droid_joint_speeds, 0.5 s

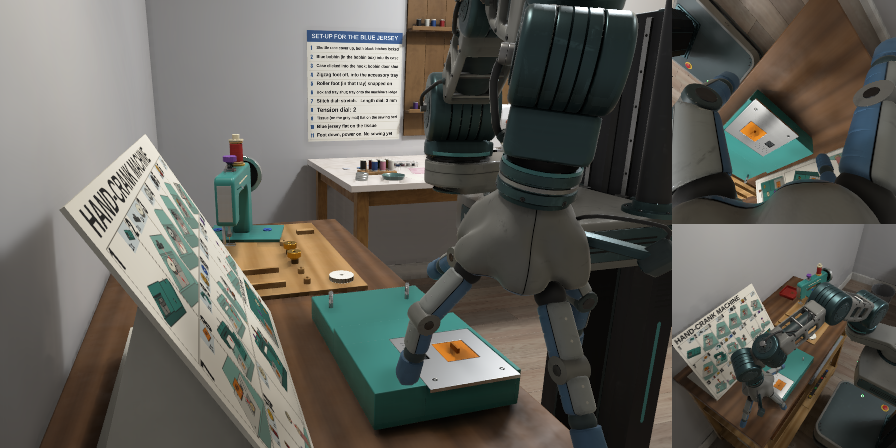R joints -9 -62 51 64 16 76 55, 402 440 87, 0 -21 -98, 100 1 0, 148, tips 0 -83 158, 124 0 139, 0 84 158, -124 0 138. Torso joints 580. Base. Camera 657 812 324, -26 -93 -26, -96 27 0

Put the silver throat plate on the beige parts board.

[0.03, -0.01, 0.08, 0.02, -0.08, -0.09, 0.07, 0.32, 0.000, 0.040, -0.001, 0.000, 0.000, 0.000, 0.000, -0.036, -0.001, 0.000, 0.000, 0.000, 0.000, 0.000, 0.000, 0.000]
